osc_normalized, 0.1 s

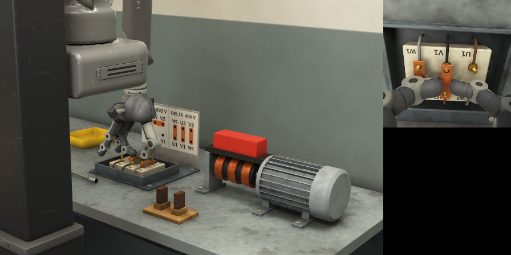R 464 255 53, 0 -1 -100, 0 100 -1, 7, tips 0 -17 159, 30 106 171, 0 13 160, -30 100 174. Base. Camera -714 -910 573, 74 62 -26, 64 -77 1

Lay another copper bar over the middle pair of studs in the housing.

[0.000, 0.000, -0.011, 0.000, 0.000, 0.000, 1.00, 0.000, 0.000, 0.000, 0.000, 0.000, 0.000, 0.000, 0.000, 0.000, 0.000, 0.000, 0.000, 0.000, 0.000, 0.000]
